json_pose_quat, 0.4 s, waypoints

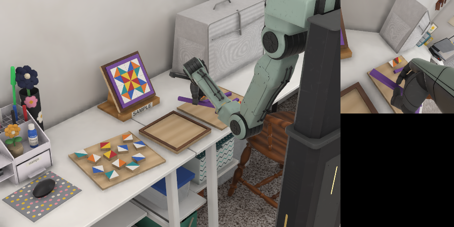R 621 -147 77, 0 -1 -100, 46 -89 1, 2, tips 22 40 128, 25 70 130, 8 52 77, -14 50 69. Base. Camera -896 1241 1283, 66 -54 -53, -63 -78 1
{"arm": {"position": [0.621, -0.147, 0.077], "rotation": [0.004, 0.971, 0.238, 0.000], "gripper": 0.002, "thumb": [0.022, 0.040, 0.128], "index": [0.025, 0.070, 0.130], "middle": [0.008, 0.052, 0.077], "ring": [-0.014, 0.050, 0.069]}, "base": [0.000, 0.000, 0.000]}

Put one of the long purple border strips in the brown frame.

{"arm": {"position": [0.565, -0.078, 0.078], "rotation": [0.002, 0.868, 0.496, 0.003], "gripper": 0.000, "thumb": [0.023, 0.045, 0.126], "index": [0.025, 0.066, 0.128], "middle": [0.008, 0.054, 0.076], "ring": [-0.014, 0.051, 0.068]}}
